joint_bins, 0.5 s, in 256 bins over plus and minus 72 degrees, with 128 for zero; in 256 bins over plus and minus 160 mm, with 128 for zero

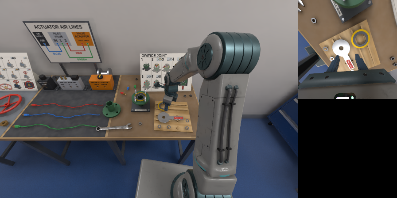R joints -7 29 9 114 -7 37 -54, 504 113 117, 0 1 -100, 96 -27 0, 50. Torso joints 533. Base. Camera 1 161 740, 65 10 -75, 14 -99 0

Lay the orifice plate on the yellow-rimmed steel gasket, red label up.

140 136 131 138 116 111 98 102 128 128 128 128
